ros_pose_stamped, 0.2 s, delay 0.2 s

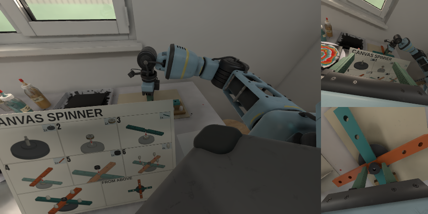R 541 -312 84, 0 1 -100, 66 -75 -1, 42. L 432 126 351, 57 -72 -39, -70 -68 21, 110. Base. Head -43 43. Camera 200 -57 432, 53 -51 -68, -69 -73 0
right_pose: {position: {x: 0.5408, y: -0.3116, z: 0.0842}, orientation: {x: -0.936, y: -0.353, z: 0.000, w: 0.005}}
right_gripper: {position: 0.0418}
left_pose: {position: {x: 0.4319, y: 0.1255, z: 0.3510}, orientation: {x: 0.789, y: -0.274, z: 0.466, w: 0.293}}
left_gripper: {position: 0.1100}
base: {forward: 0.0000, left: 0.0000, turn_left: 0.000}
head: {pan: -0.759, tilt: 0.744}

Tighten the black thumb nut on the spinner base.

right_pose: {position: {x: 0.5411, y: -0.3112, z: 0.0834}, orientation: {x: -0.689, y: -0.725, z: 0.002, w: 0.003}}
left_pose: {position: {x: 0.4319, y: 0.1256, z: 0.3509}, orientation: {x: 0.789, y: -0.274, z: 0.466, w: 0.293}}
base: {forward: -0.0002, left: 0.0000, turn_left: 0.000}
